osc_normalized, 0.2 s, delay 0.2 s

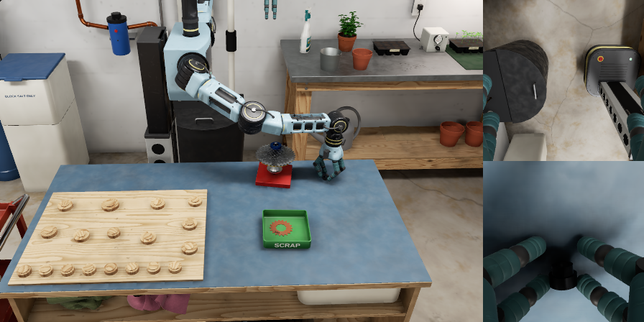R 587 -359 18, -5 -7 -100, 79 -62 0, 24, tips 19 -21 129, 19 19 129, -19 18 129, -19 -19 129. L 383 423 397, 0 0 -100, 0 -100 0, 112, tips 19 66 131, 19 -66 131, -19 -66 131, -19 66 131. Base. Camera 277 -1733 1031, -1 82 -57, 100 1 0

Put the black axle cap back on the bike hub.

[-0.003, -0.009, 0.015, 0.155, -0.130, -0.001, 0.38, 0.000, 0.000, 0.000, 0.000, 0.000, 0.000, 0.000, -0.003, 0.000, 0.000, 0.001, 0.004, 0.000, 0.000, 0.000, 0.000, 0.000, 0.000, -1.00, 0.000, 0.000, 0.000, 0.000, 0.000, 0.000, 0.000, 0.000, 0.000, 0.000, 0.000, 0.000, 0.000, 0.000, 0.000]
